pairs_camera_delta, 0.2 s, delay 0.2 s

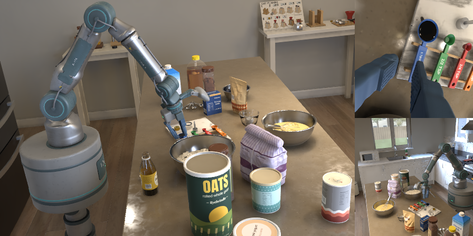R 25 64 1849, 27 76 59, 87 -45 19, 26. Base. Camera 853, -10 -92 -39

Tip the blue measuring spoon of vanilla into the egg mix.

position x=-3 y=+0 z=-3 rotation rx=+0.0 ry=+0.1 rz=+0.0 | base forward=+20 left=+24 turn_left=+0.1
